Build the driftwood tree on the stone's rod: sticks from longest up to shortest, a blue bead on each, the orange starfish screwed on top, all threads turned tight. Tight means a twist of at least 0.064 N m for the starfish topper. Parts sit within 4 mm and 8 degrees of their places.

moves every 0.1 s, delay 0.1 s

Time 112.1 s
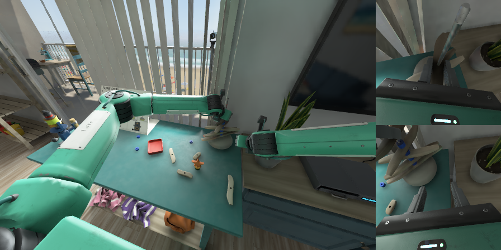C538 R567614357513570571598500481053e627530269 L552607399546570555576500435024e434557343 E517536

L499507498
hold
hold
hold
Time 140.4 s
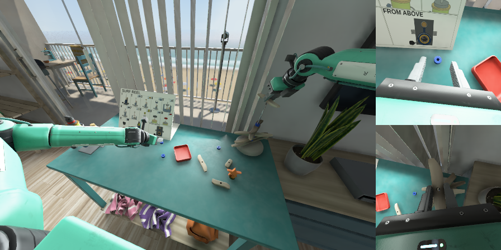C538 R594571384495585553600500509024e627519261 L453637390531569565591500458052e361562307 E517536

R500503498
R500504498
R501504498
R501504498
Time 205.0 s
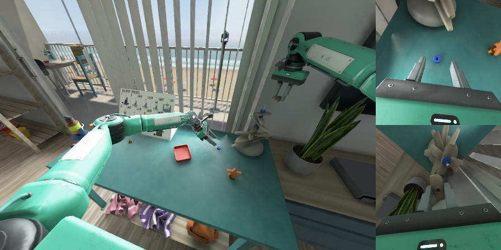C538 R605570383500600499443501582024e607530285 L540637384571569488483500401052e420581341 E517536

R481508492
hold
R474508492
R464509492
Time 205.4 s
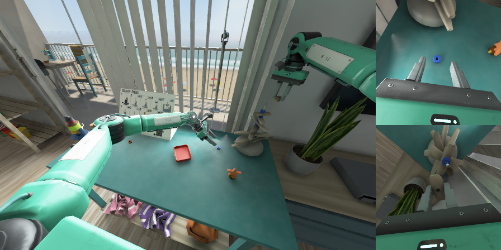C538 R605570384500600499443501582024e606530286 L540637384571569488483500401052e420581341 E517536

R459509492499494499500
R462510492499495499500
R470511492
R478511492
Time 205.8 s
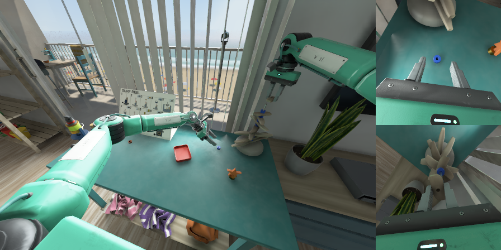C538 R595571384500600500443500582024e606530286 L540637384571569488483500401052e420581341 E517536

R484510492
hold
hold
hold
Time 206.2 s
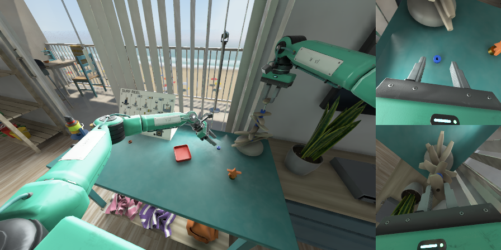C538 R594572384500600499443501582024e606531286 L540637384571569488483500401052e420581341 E517536

hold
R487506493
R487507493499496499500
R487509492
R488509492
R488509492
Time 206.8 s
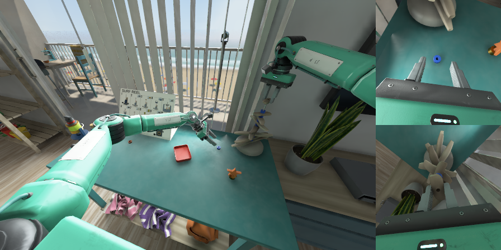C538 R594573384500600499443500582024e606531286 L540637384571569488483500401052e420581341 E517536

R487509493
R487509493
hold
hold
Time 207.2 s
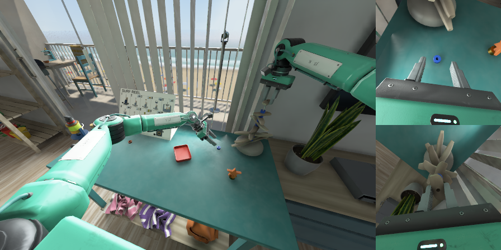C538 R594574384500600499443501582024e606531286 L540637384571569488483500401052e420581341 E517536

hold
R488510492 L504504498
R488515493 L510510497
R489521493499497499500 L517519496
R490524493 L519525496
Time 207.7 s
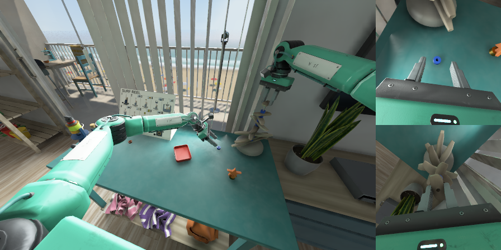C538 R594577384500600499443501582024e608533286 L543640384571569488483500401052e424584341 E517536

R491521494 L513524496
R491514494 L504517498
R490508493 L499509499
Re473513519
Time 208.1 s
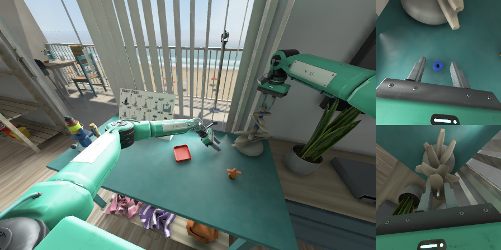C538 R594583384500600499443501582024e608535286 L548649383571569487483500401052e428588340 E517536

hold
L500499499501500500460
R490504494499497500500 L500499499501500501460
L500500499500500501460
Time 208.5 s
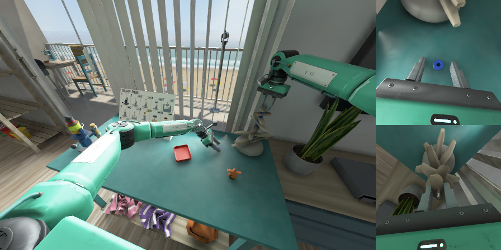C538 R594583384500600499443501582024e609534286 L548649383571569488483500401049e428588340 E517536

L500500498500500500473
hold
hold
hold
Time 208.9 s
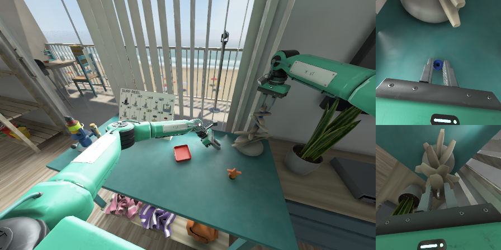C538 R594583384500600499443500582024e609534286 L548649383571569488483500401020e428588340 E517536

hold
R490505493499497499528
hold
R490504493
hold
R491502494499496500500
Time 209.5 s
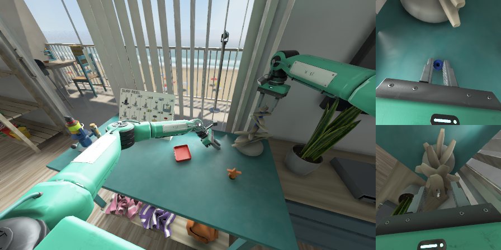C538 R594583384500600499443501582052e609534286 L548649383571569488483500401020e428588340 E517536

R493498496
R490492494499499499500
R483485488499503499500
R474487480499508500500 L500496499
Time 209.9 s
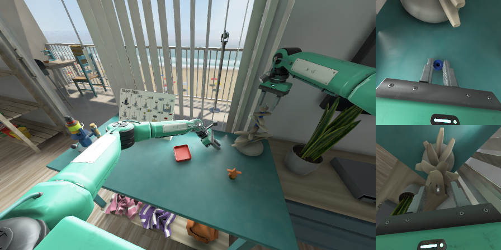C538 R595580384500600500444500583052e608533286 L548649383571569487483500401020e428588340 E517536

R466498473500511500500 L500491499
R460511466500512500500 L501480499
R460520463500513501500 L503467499501499500500
R466526464500515501500e502511504 L506457500500498501500
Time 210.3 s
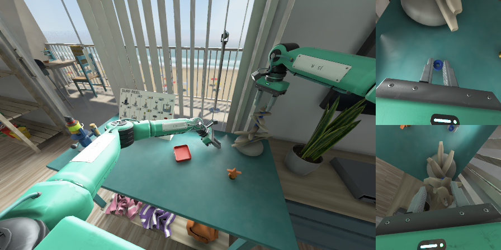C538 R583578375500600500459500591052e613529281 L548645383571569488483500401020e428586341 E517536

R472531465500515501500 L510452500500497501500
R476535466500515501500 L514449499500496500500
R480538466500516501500 L516449500501495500500e525478504
R482539467499516500500 L517451500501495500500e529477504
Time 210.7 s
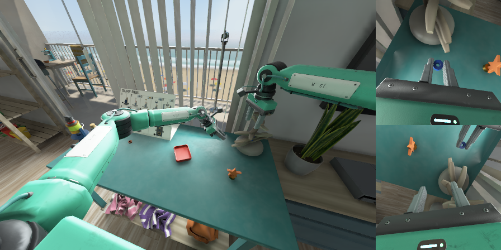C538 R570591360500600500480499598052e620530275 L552625383571569491487500401020e429574343 E517536

R484541466499515500500e501518507 L519449499500495500500
R485542467500515500500e501518508 L519450499500496500500
R487542467500515500500e501520508 L520450500501496500500
R489541469500514500500e500522509 L522453499501495500500
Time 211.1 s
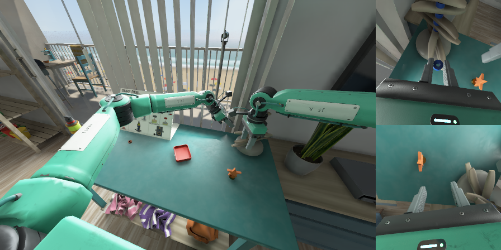C538 R563612344500600500507500600052e625534273 L561601384572569496495500400020e436556343 E517536

R491538472500513500500e499523510 L525454499500495500500
R493531478500510501500e498520510 L527455499500495500500
R495522484500507501500 L530457499501495500500
R497511491500504500500 L532461498501495500500
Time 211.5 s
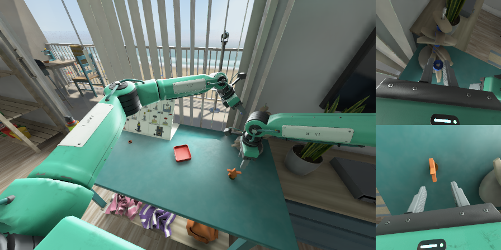C538 R559625335500600500523500597052e626538273 L571583384572569500501499400020e444547342 E517536

L533468498501495500500
R499501498 L527477498501496500500
L519486498501497500500
L509493499
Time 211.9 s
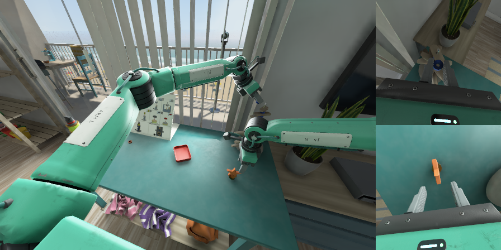C538 R559628333500600500526500596052e626539274 L585569384571570505507500400020e459539338 E517536

L503497498
hold
hold
hold
hold
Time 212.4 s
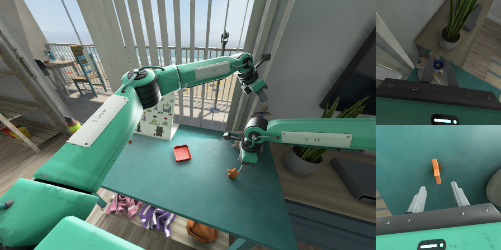C538 R559628333500600500526500596052e626539274 L588568384571570506508500400020e462538337 E517536

R499500499
L498499499
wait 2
L498500498
hold
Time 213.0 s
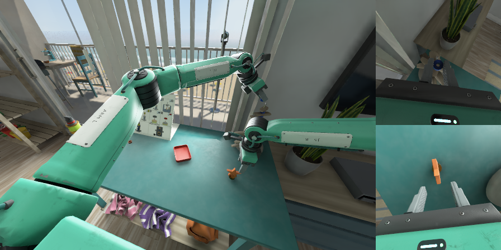C538 R559628333500600500526500596052e626539273 L588568384571570506508500400020e462538337 E517536

L499499498
L506500499
L513501500500500500500
L514503498
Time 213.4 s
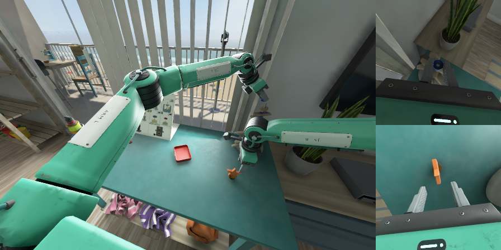C538 R559628333500600500526500596052e626539273 L590568384571570506508500400020e464538337 E517536

L511504497
L505504498
L501504498
hold
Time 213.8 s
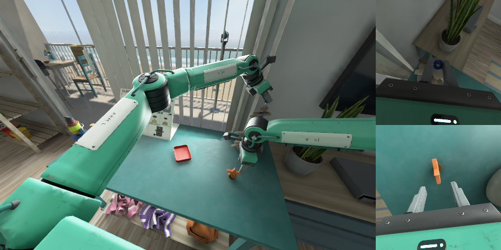C538 R559628333500600500526500596052e626539274 L594570385571570506509500400020e470541336 E517536

hold
hold
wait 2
L499500494
L499501494
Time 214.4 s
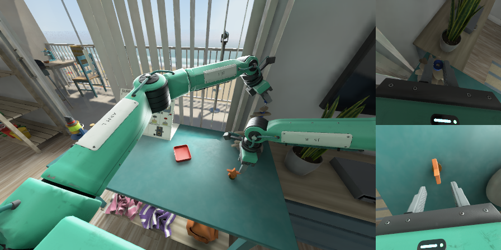C538 R559628333500600500526500596052e626539273 L594571385572570506509500400020e470541336 E517536

L498502495
L498502495
L499503496
L499503496
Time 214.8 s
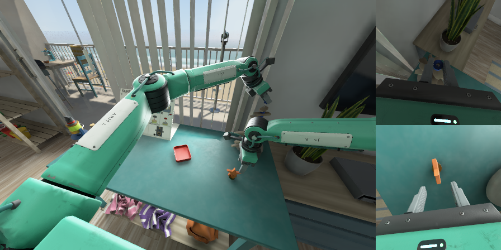C538 R559628333500600500526500596052e626539273 L594571385572570506509500400020e469541336 E517536

L499503495
L498503495
hold
hold
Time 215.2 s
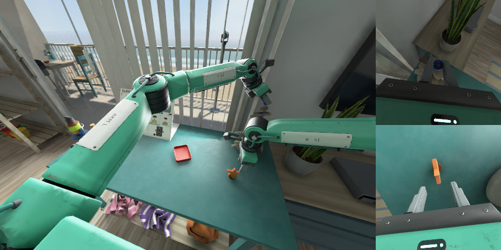C538 R559628333500600500526500596052e626539273 L594573385571570506509500400020e469542336 E517536

hold
R496505500 L499505496
R493510501 L499510497
R490519502 L498512498
R489525502 L498509497
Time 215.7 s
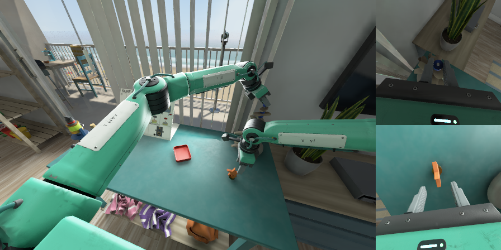C538 R557631333500600500526500596052e625540275 L594576385571570506509500400020e469543336 E517536

R493528500 L498504497
R497526499
R499520499500499500500
R499514499
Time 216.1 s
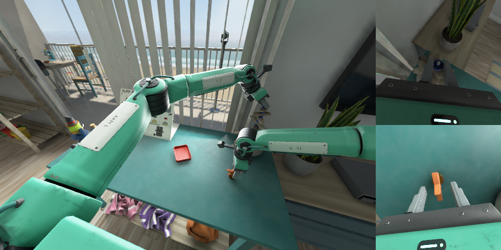C538 R555642334500600500526500597052e622546279 L594578385572569506509500400020e469544337 E517536

R499508499
hold
hold
R499500499500500500460
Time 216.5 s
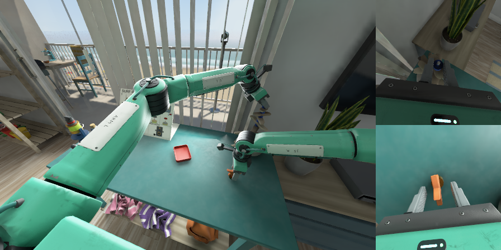C538 R555645334500600500525500597052e622548280 L594578385572569506509500400020e469544337 E517536

R499500499500500500460
R499501499500500500460
R499501498500500499480
hold
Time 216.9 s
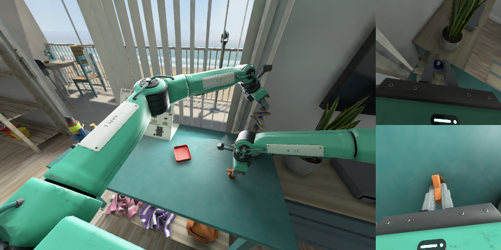C538 R555645334500600500525500597012e622548280 L594578385572570506509500400020e469544337 E517536

R499501499
hold
hold
L499500497500500500532
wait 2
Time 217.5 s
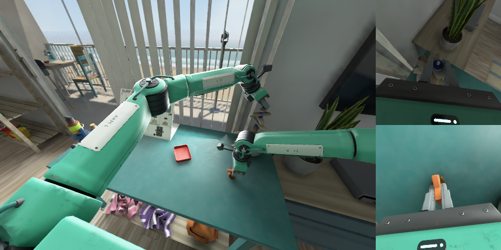C538 R555645334500600500525500597012e622548280 L594578385572570506508500400044e469545337 E517536

hold
R499497499 L496496498
R499491499e496503504 L491493498
R500480500500501500500e497497502 L483487497
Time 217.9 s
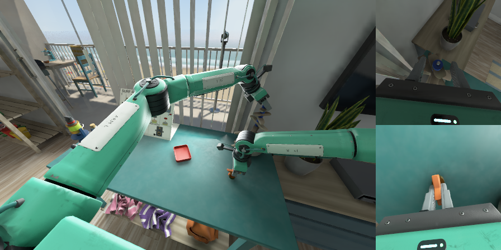C538 R555645334500600500525500597012e622548280 L594578385572570506508500400052e469544337 E517536

R503467503e499492499 L473480497
R507457507500502500500e500489497 L463478501
R511452512500502500500 L454484506
R514451515500502500500 L450489510
